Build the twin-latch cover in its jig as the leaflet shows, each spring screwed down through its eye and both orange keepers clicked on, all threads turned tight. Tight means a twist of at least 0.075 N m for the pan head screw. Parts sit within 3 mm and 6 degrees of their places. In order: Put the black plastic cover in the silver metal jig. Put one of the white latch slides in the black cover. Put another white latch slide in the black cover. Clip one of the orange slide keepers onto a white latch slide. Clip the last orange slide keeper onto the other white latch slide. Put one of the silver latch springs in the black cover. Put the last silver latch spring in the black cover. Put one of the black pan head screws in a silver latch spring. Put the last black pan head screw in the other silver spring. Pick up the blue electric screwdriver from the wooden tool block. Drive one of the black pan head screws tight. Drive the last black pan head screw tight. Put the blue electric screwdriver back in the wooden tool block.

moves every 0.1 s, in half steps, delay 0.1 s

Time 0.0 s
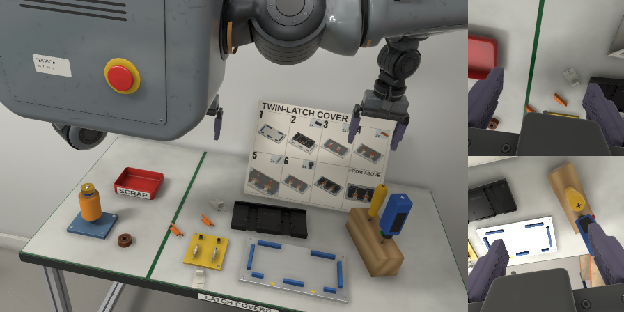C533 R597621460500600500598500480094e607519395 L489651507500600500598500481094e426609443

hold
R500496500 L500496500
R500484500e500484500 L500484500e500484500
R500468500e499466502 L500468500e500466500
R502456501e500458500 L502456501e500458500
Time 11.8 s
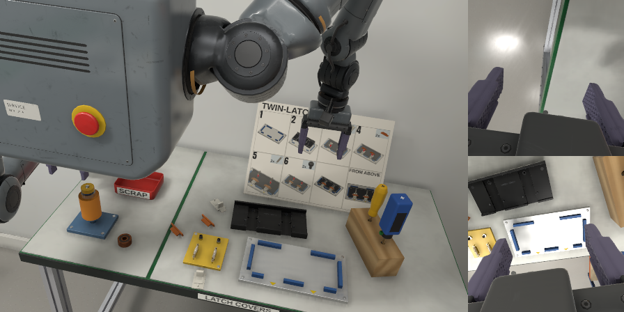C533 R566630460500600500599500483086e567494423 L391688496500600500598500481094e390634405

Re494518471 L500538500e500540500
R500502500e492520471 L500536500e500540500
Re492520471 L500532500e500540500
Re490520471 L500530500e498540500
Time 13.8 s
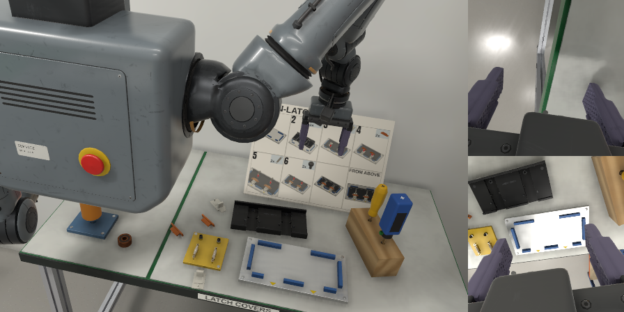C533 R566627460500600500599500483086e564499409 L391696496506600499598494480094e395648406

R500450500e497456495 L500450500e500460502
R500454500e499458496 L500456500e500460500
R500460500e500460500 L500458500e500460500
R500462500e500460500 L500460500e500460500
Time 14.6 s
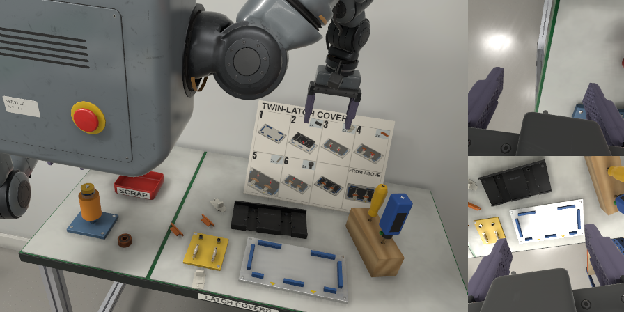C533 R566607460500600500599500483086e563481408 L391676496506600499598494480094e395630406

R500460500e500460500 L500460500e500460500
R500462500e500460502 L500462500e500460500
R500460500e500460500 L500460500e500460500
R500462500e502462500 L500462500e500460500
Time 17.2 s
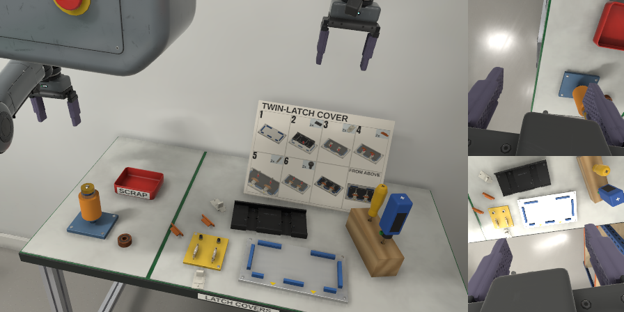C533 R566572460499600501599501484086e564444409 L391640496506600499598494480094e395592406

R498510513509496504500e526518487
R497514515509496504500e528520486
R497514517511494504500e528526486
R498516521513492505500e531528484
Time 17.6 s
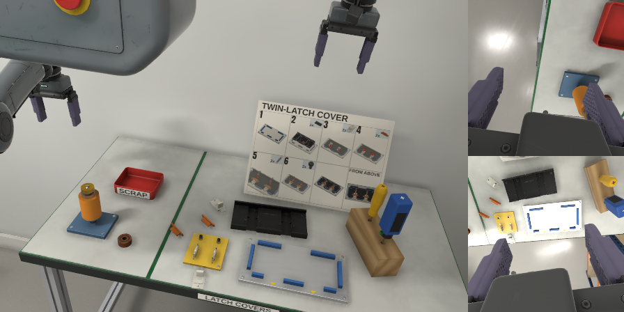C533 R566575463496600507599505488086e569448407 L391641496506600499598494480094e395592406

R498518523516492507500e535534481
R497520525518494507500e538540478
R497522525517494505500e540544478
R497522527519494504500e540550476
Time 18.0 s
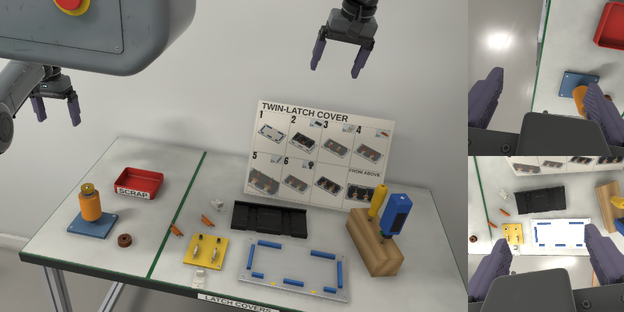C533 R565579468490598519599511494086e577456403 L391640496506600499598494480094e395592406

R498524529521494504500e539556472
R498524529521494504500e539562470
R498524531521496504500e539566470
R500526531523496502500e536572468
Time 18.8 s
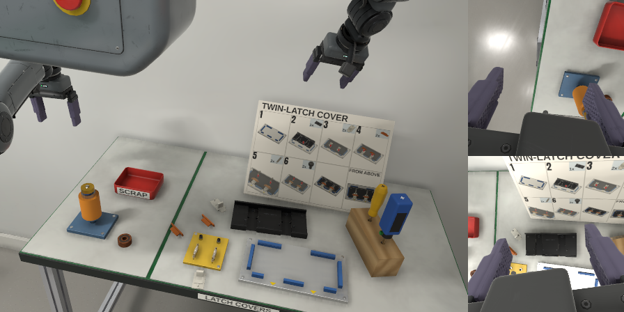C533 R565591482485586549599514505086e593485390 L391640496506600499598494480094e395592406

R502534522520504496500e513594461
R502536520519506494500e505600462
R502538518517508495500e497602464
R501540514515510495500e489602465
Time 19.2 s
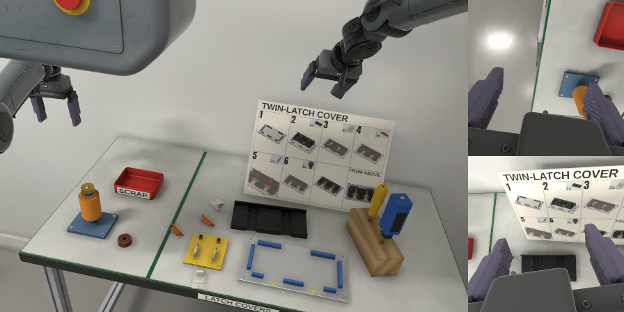C533 R565599486490578562599510502086e596506382 L391641496506600499598494480094e395592406

R500542510511512494500
R499546504509512492500e473602469
R497546505506512491500e465602470
R494550499502512491500e458600472
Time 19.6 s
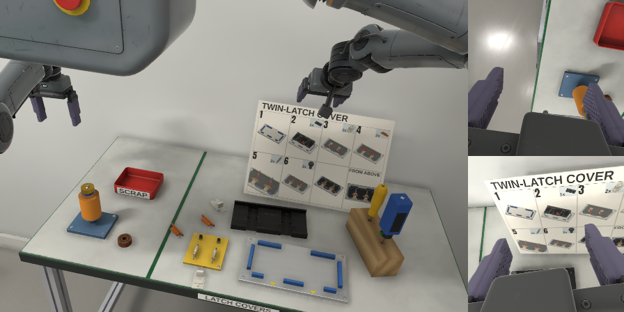C533 R565609488500573568600505495086e592529374 L391640496506600499598494480094e395592406

R492546500502512491500e452596475
R496542499500514490500e444594476
R500536498498514488500e437590480
R502532498495514487500e432584485
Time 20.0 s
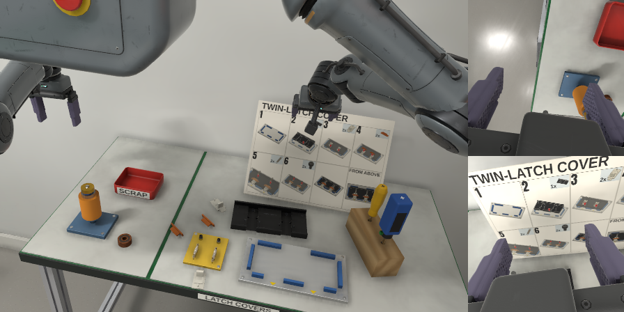C533 R564619488512573568599498485086e581551368 L391640496506600499598494480094e395593406

R505530495491514485500e429578490
R509526492487514486500e425572493
R509526486485512489500e424566495
R506530478482512489500e422560497
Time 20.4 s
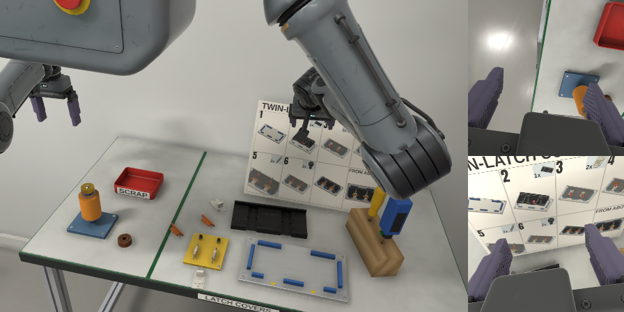C533 R565625487526576560596486476086e566569366 L391640496506600499598494480094e395592406

R503532473478510492500e421554504
R496532470475508497500e422546505
R487534466474506501500e424540507
R478536462475506505500e426534509
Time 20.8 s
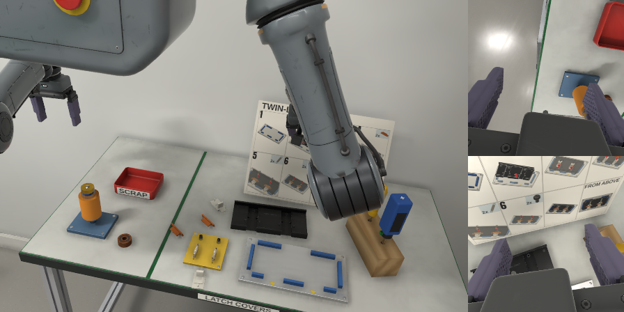C533 R565632480532584544594478473086e548581366 L391640496506600499598494480094e395592406

R474536460475504507500e428530508
R468534462473500509500e431524512
R462532463474498511500e435518513
R458528465476498513500e439514512
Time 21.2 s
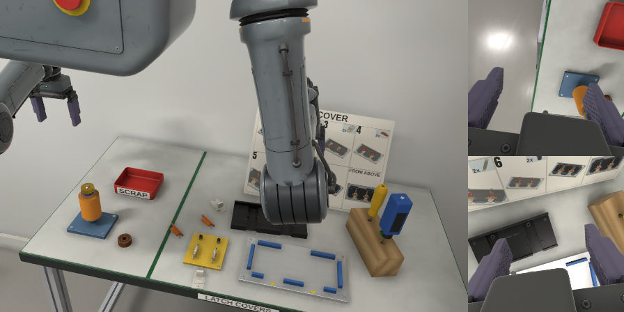C533 R559640472527593526595479476086e531588368 L391640496506600499598494480094e395592406

R455526466480496514500
R455522468483496516500
R458520472483496516500
R458516476485496515500
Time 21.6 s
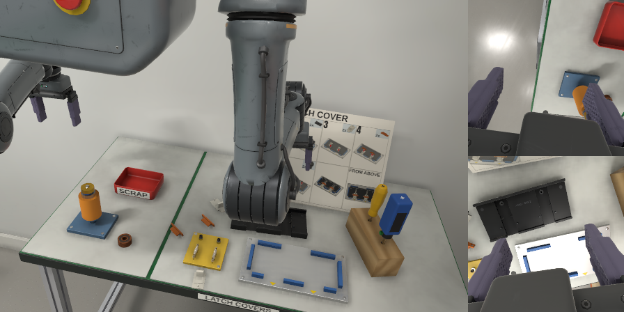C533 R549646464515598512597487482086e517590370 L391640496506600499598494480094e395592406

R461512479487496515500
R464510483488494513500
R471508485492496510500
R477506488494498509500
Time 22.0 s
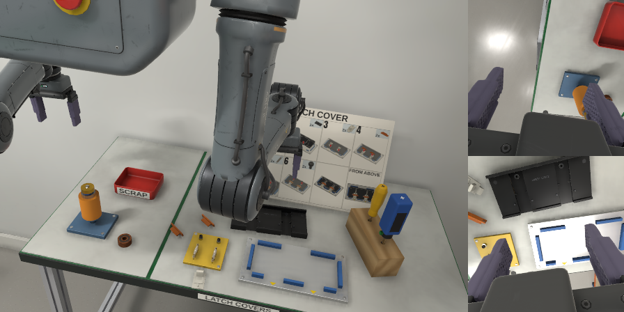C533 R540648460505600503599496486086e508591373 L391640496506600499598494480094e395592406

R482504491495498507500e488500502
R487502496497498505500
hold
hold
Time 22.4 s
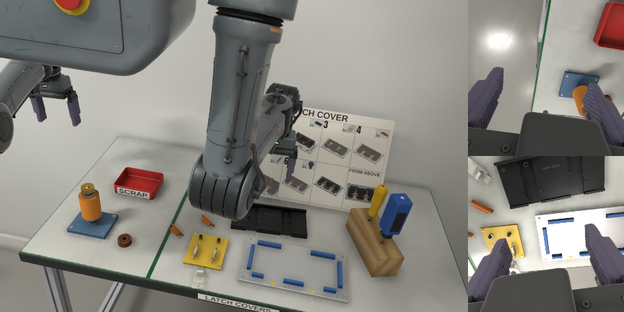C533 R537649458500600500599500488086e504591374 L391640496506600499598494480094e395592406

hold
R501526504
R502554508
R505578513
R505594515
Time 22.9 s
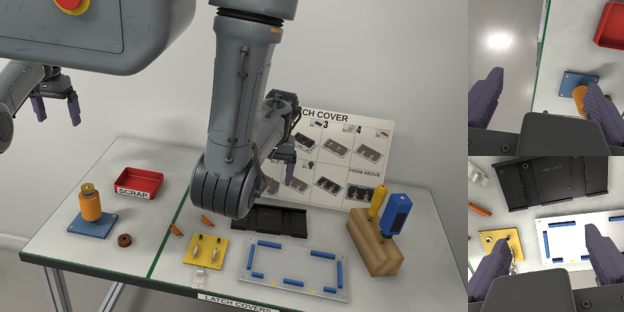C533 R537655459500600500599500488086e505591375 L391640496506600499598494480094e395592406

R505596515
R503592514502500498500
R502570512
R503546505
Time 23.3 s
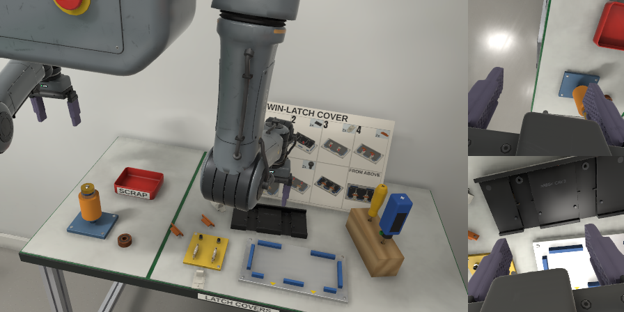C533 R538676463500600500599500488086e509592382 L391640496506600499598494480094e395592406

R502526502
R500514500
hold
hold
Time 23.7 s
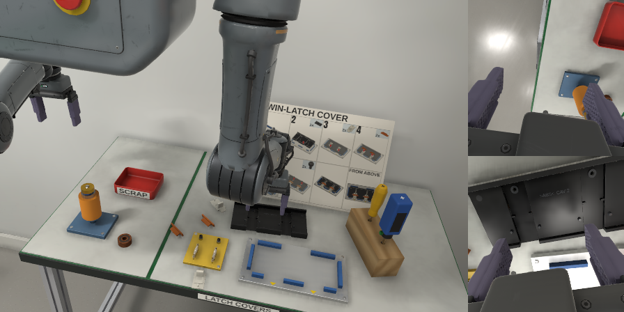C533 R538683463501600500599499488086e511593385 L391640496506600499598494480094e395592406

R500500500
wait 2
R512516500
R522534498500498500500
R524542499
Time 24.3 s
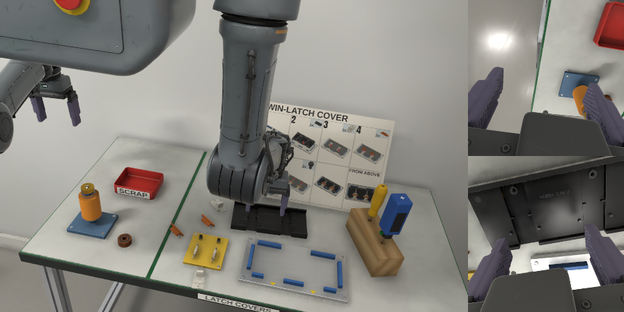C533 R539685463501600500599499488086e511593385 L391640496506600499598494480094e395592406

R516544501
R508538500 L500500500
R504528499
R502518500
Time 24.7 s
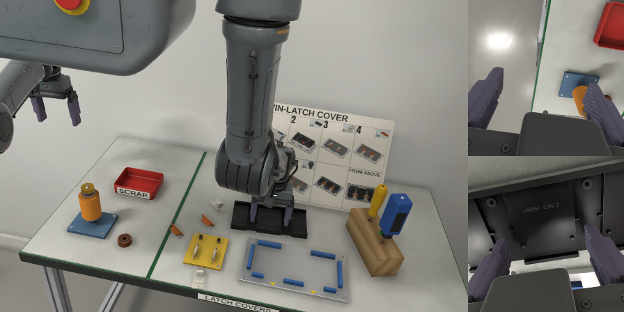C533 R543694463500600500599500488086e514593391 L391640496506600499598494480094e395592406

R500510500
hold
R500502500
hold
R500502500500500500500
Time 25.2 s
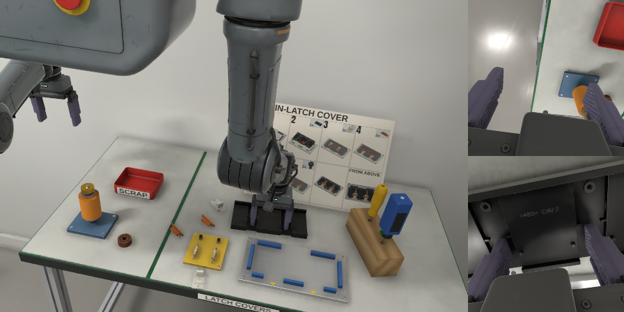C533 R543697463500600500599500488086e515593392 L391640496506600499598494480094e395592406

R500502500500500500474
hold
hold
hold
hold
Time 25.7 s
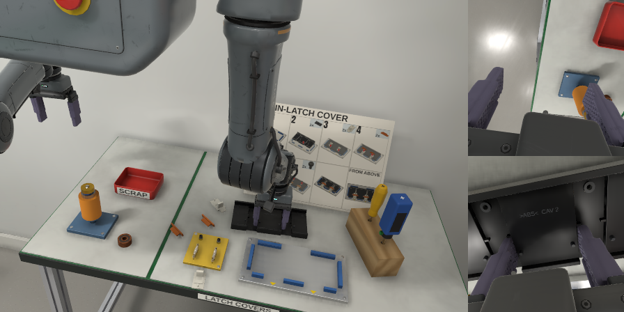C533 R543697463501600500599500489070e515593392 L391641496506600499598494480094e395592406

hold
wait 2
R500486498
R500470492
R509462465500502500500
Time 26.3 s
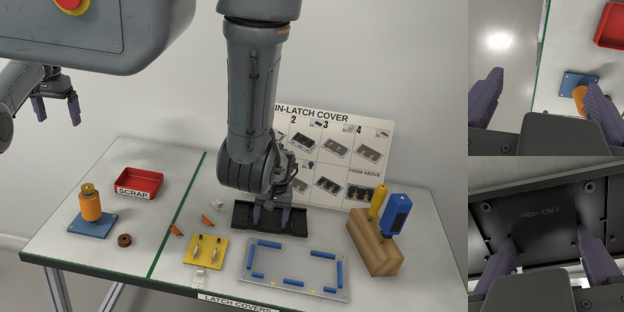C533 R543696463500600500599500489070e515593391 L391640496506600499598494480094e395592406

R520462437500504500500
R526478415500506500500
R527494409500506500500
R528500407500504500500
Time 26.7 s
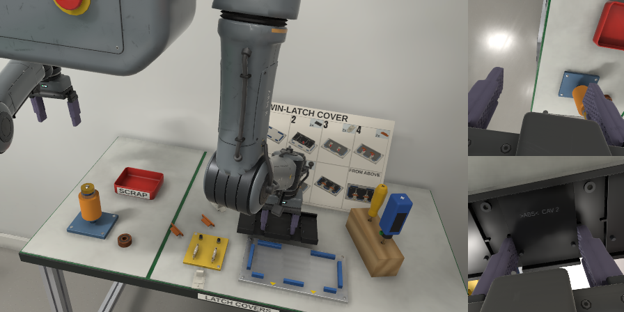C533 R548689448500600500599500485070e510592379 L391640496506600499598494480094e395592406

R530500406500504500500
R529500409500504500500
R524500418500504500500
R518500437500504500500
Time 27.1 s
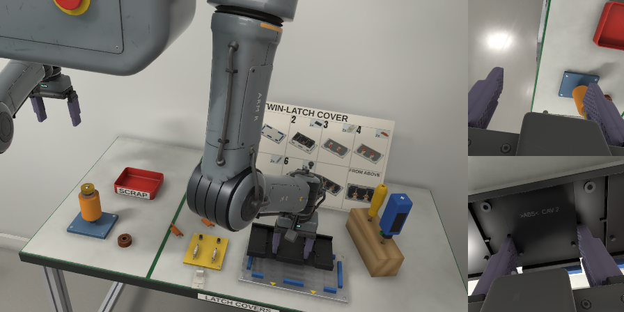C533 R554689427500600500598500482070e505590367 L391640496506600499598494480094e395592406

R511502461
R507504482
R503506493
R502504500
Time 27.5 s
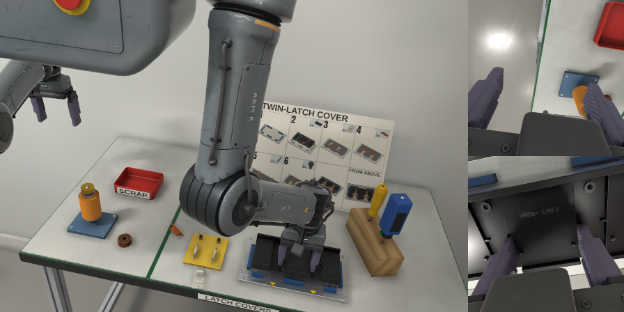C533 R556689420500600500598500481070e503588363 L391640496506600499598494480094e395592406

R500502502
hold
hold
R498504500
R496510501
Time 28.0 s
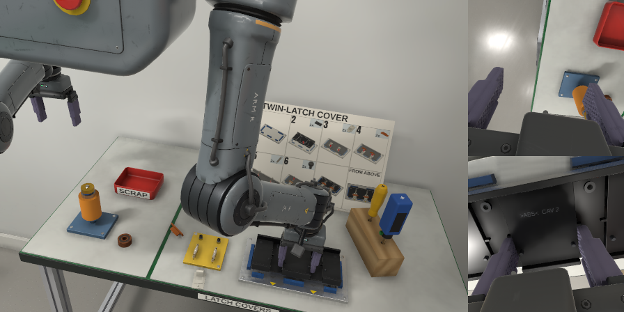C533 R556690420500600500598500481070e504588364 L391640496506600499598494480094e395592406

R496512501
R500512500
R502512502
R500510500
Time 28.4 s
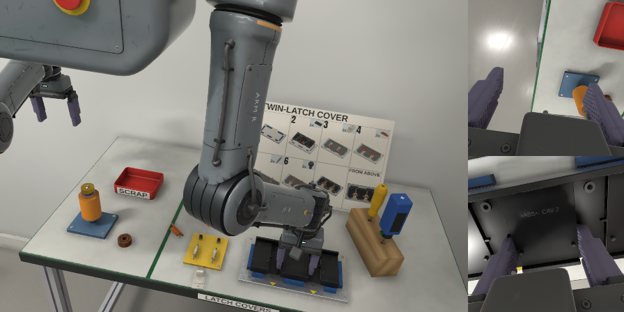C533 R555692420500600500598500481070e505589364 L391640496506600499598494480094e395592406

R498508500
R500506500
hold
R498500500500500500500
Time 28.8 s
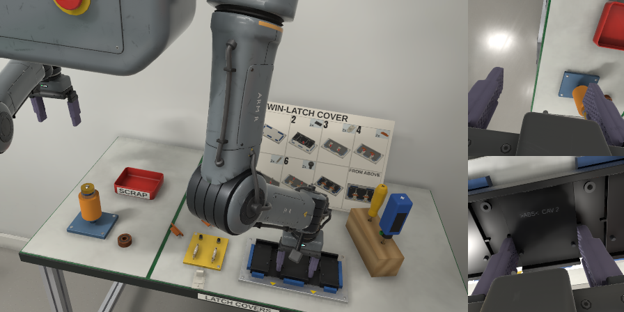C533 R556694420500600500598500481070e506589365 L391640496506600499598494480094e395592406

hold
hold
hold
hold
R500502500500500500512
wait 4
R498502500
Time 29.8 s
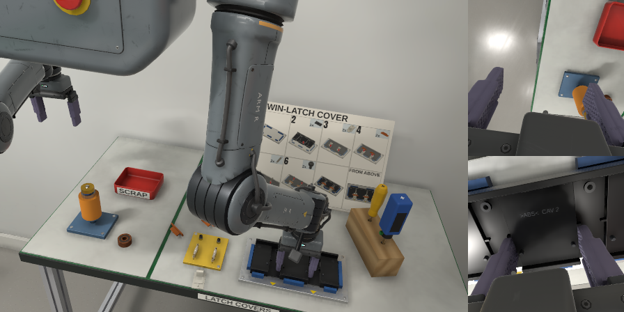C533 R556694420501600500598499480077e506589365 L391641496506600499598494480094e395592406

hold
hold
R496478501500500500460
R490456500500498500460e471494485
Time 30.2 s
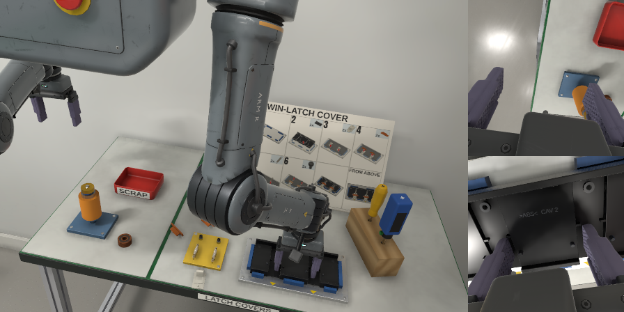C533 R556694420500600500598500481081e506589365 L391641496506600499598494480094e395592406

R460452496500496500460
R425462491500496500460
R400478489500496500467
R394494491500496500500
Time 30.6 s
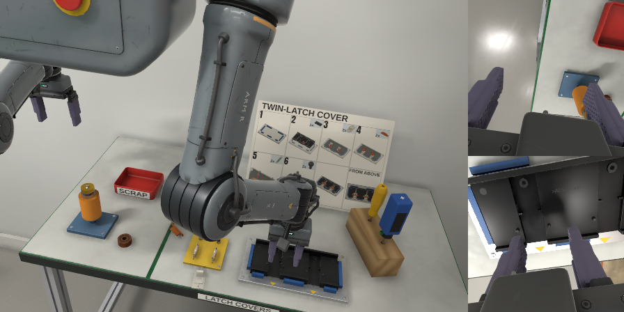C533 R544684419500600500599500483043e497586358 L391640496506600499598494480094e395593406

R394500491500494500500
R394500491500494500500
R394500491500494500500
R396500492
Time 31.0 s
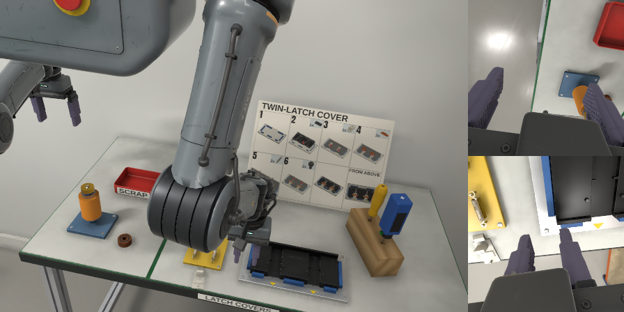C533 R520684417501600500599499487032e494580347 L391640496506600499598494480094e395593406

R396504492498496502500
R402508491498494502500
R431514493500496500500e493500504
R460520496500498500500
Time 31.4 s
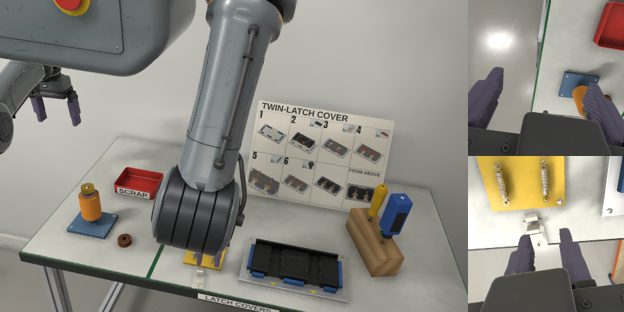C533 R500685416500600500600500491032e495577343 L391640496506600499598494480094e395593406

R482520500
R496514501
hold
hold
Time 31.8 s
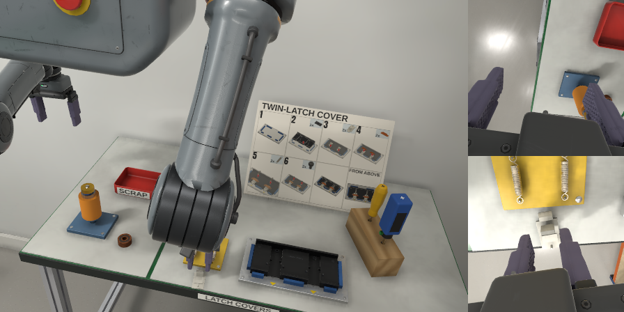C533 R495689415500600500600500491032e494578345 L391640496506600499598494480094e395592406

R500500500
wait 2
R502512502
R504522501
R503524504
R500520502
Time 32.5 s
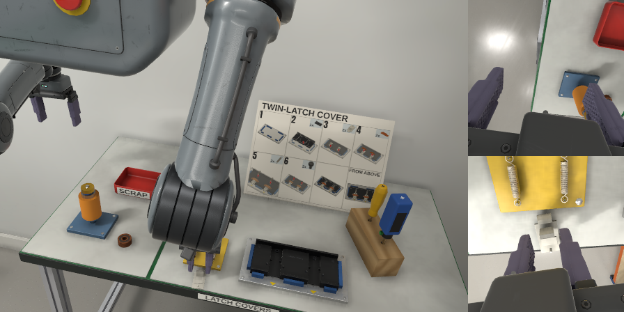C533 R496692415500600500600500491032e494579346 L391640496506600499598494480094e395592406

R500514500
R500508500
hold
hold
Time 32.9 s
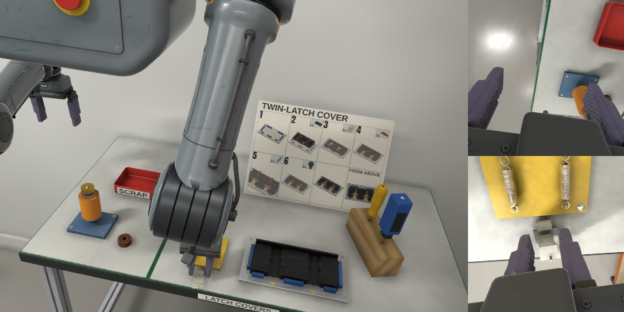C533 R496695415500600500600500491032e494580348 L391640496506600499598494480094e395592406

hold
R500500500500500500477
hold
hold
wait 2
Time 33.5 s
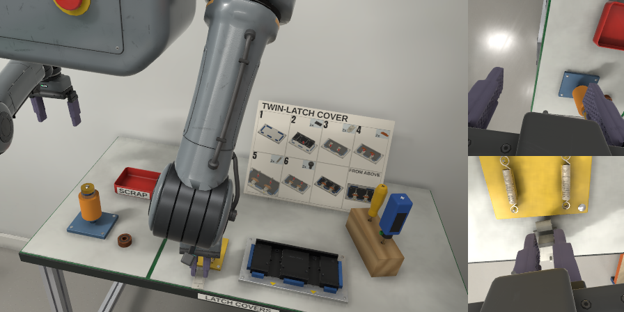C533 R496695415500600500600500491018e494580348 L391640496506600499598494480094e395592406

hold
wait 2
R500486500500490500500
R502472500500476500500
R506466499500456500500
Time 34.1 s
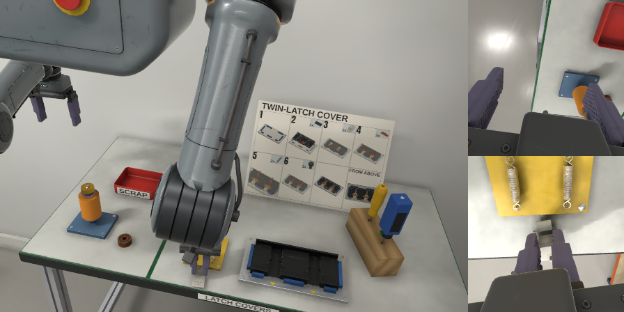C533 R496693416500600500600500497017e494580348 L391640496506600499598494480094e395592406

R510466500498440500500
R518470500498434500500
R523476502498434500500
R527484501498434498500
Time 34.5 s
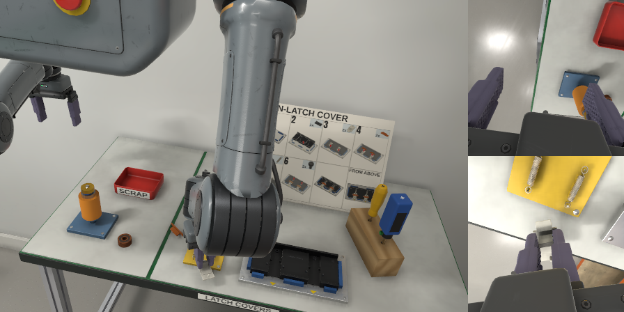C533 R499686415501600499591500541017e508579343 L391640496506600499598494480094e395592406

R531488502500434498500
R535492503500434500500
R539496502498434500500
R544498504498432498500e553494510
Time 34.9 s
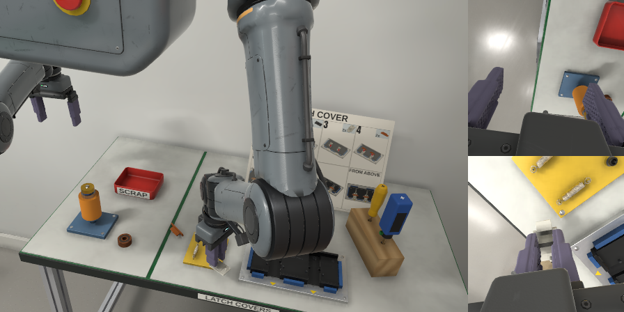C533 R506683416502600499559500581017e523578344 L391640496506600499598494480094e395592406

R545500503500434498500e555492511
R545500503500434500500
R545500503500434500500
R545500503500434498500
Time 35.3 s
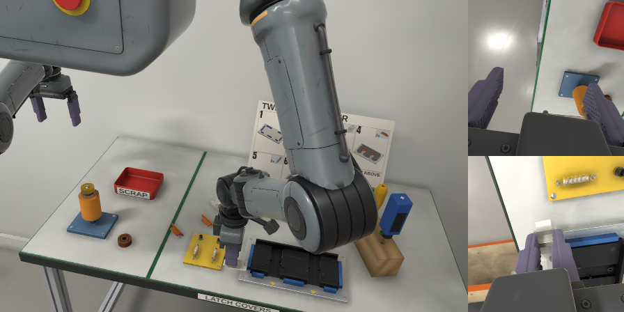C533 R516683417504600500510500599017e537577346 L391641496506600499598494480094e395592406

R544500504500434498500
R545500503500434498500
R546500505500434500500e558478527
R545500503500434500500e554476526
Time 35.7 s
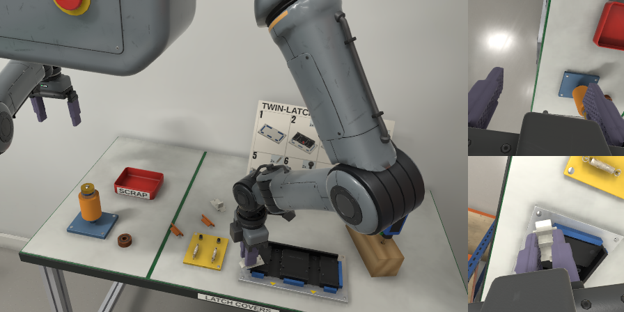C533 R526683417505600502460500591017e552573352 L391640496506600499598494480094e395592406

R544500504500434500500
R540500504502434500500
R535500503502434500500
R531502502502434498500
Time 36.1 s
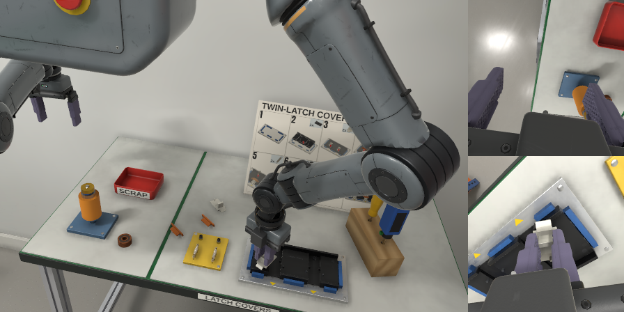C533 R535683418504600505420500559017e564567359 L391640496506600499598494480094e395592406

R529504502502438500500
R527508503500454500500
R523512502500472500500
R510512500500488500500
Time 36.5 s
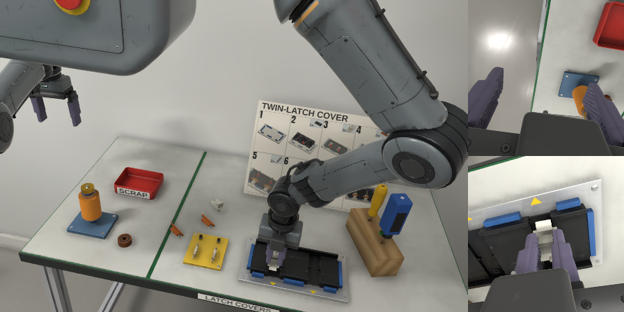C533 R542685419502600507403500523017e571562365 L391640496506600499598494480094e395592406

R502510502
R500506500500500500500
hold
hold
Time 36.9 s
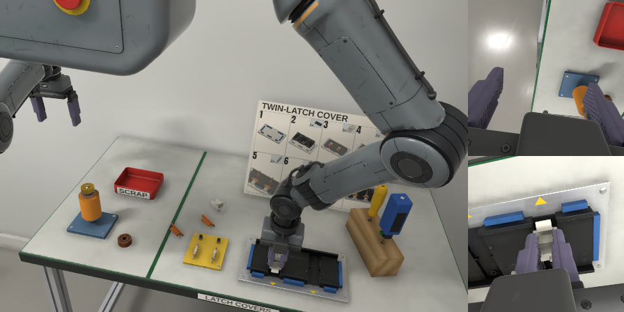C533 R543686419501600507402500519017e571563366 L391640496506600499598494480094e395592406

R498504500501500506500
R498510500502498512500
R500510500502498512500
R500508500502500508500
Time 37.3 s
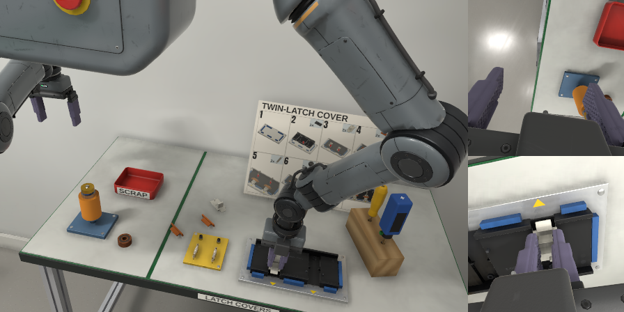C533 R542688419496600508402495518017e572563366 L391640496506600499598494480094e395592406

R500506500501500504500
R500504500500500502500
R500502500
R502500500
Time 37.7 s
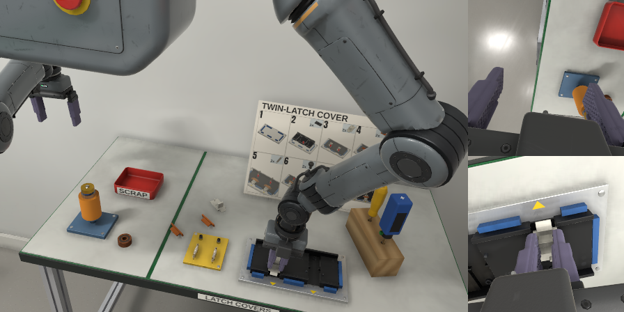C533 R542689419493599509402491518017e571563366 L391640496506600499598494480094e395592406

R502500500
R502500500500500498500
R500502500499500494500
R498502500498500492500
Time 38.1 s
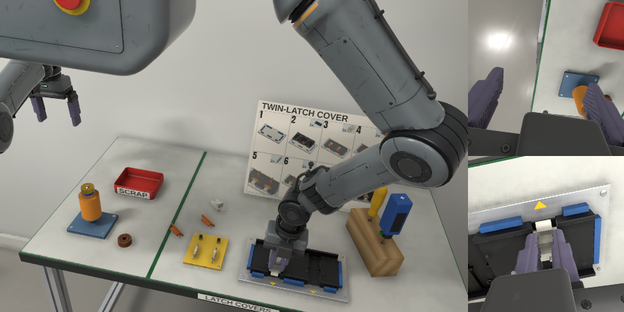C533 R543689419494599508402493518017e571563366 L391640496506600499598494480094e395592406

R498502500498500490500
R498502500498500490500
R500502500499500494500
hold
